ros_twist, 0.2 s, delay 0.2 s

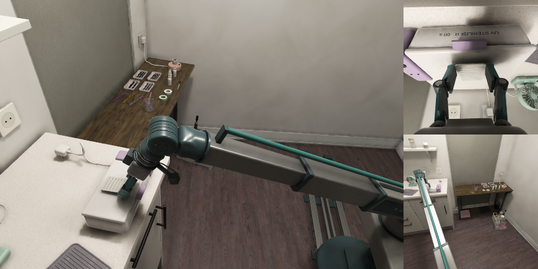R 1064 326 1002, 46 2 -89, -4 100 0, 51. Base. Camera 806 764 1598, 11 -76 -64, -98 -21 8

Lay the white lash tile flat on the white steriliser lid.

twist: {linear: {x: 0.000, y: -0.001, z: -0.002}, angular: {x: 0.00, y: 0.00, z: 0.00}}
gripper: {position: 0.048}
cmd_vel: {linear: {x: 0.000, y: 0.000}, angular: {z: 0.00}}
